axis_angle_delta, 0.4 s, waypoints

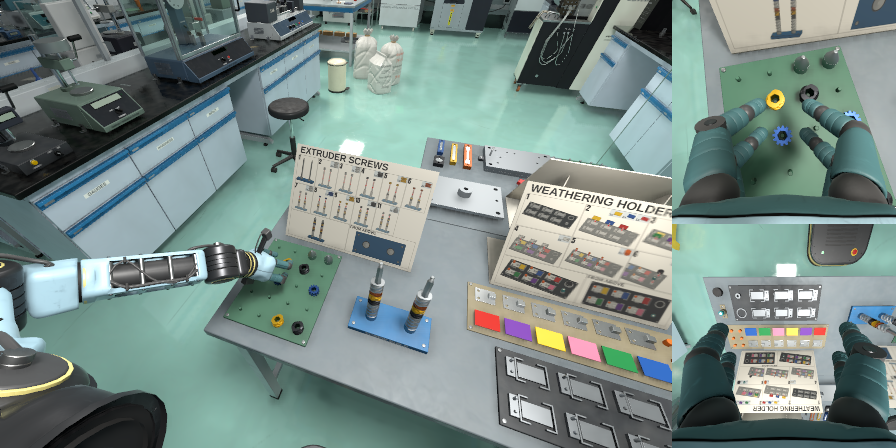R 359 -426 432, 0 0 -100, 0 100 0, 112, tips 19 -66 131, 19 66 131, -19 66 131, -19 -66 131. L 499 318 67, 63 -14 -77, -22 -98 0, 36, tips 19 26 131, 19 -26 131, -19 -27 131, -19 26 131. Base. Head 19 46. Camera 129 26 688, 66 22 -72, 32 -95 0

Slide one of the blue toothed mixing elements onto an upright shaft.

right position: 0.0 0.0 0.0
left position: -0.1 0.0 -3.8; gripper: 3.7; thumb: 0.0 0.0 0.0; index: 0.0 0.0 0.0; middle: 0.0 0.0 0.0; ring: 0.0 0.0 0.0
base: 0.0 0.0 0.0
